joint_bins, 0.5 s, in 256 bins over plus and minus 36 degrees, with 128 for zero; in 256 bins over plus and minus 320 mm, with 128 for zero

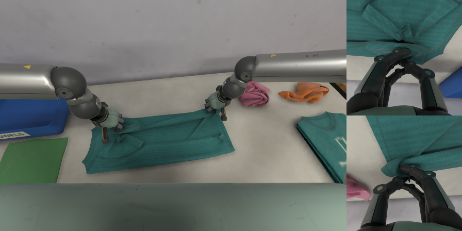R joints 98 43 -118 113 -57 -19 58, 538 -200 63, 31 4 -95, -13 99 0, 0, tips 0 0 142, 23 0 143, 0 16 149, -23 -4 142. L joints 104 55 -118 137 -72 -21 86, 416 251 104, 26 3 -97, -13 99 0, 0, tips 0 1 142, 23 3 143, 0 -13 148, -23 7 141. Torso joints 738. Base. Head 0 58. Camera 124 0 650, 53 0 -85, 0 -100 0

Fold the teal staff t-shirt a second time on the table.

122 137 125 143 136 107 128 0 128 128 128 128 128 128 128 128 128 128 128 128 112 124 120 146 127 94 150 0 128 128 128 128 128 128 128 128 128 128 128 128 128 128 128 128 128 128
